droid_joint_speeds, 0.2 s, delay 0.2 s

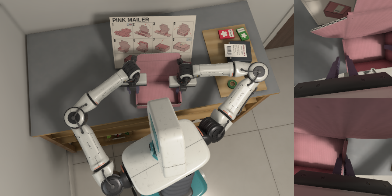R joints 134 64 -122 133 -71 84 -92, 319 -254 22, 0 1 -100, -42 -91 -1, 9. L joints 106 6 -84 85 -75 99 -124, 413 -35 88, 1 0 -100, -43 -90 0, 26. Torso joints 204. Base. Camera -39 131 1373, 28 -15 -95, -47 -88 0

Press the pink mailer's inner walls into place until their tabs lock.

[0.00, 0.00, 0.00, -0.01, 0.00, 0.00, -0.01, 1.00, -0.03, 0.01, -0.02, 0.01, -0.03, -0.03, 0.00, 0.80, -0.002, 0.000, 0.000, 0.00]
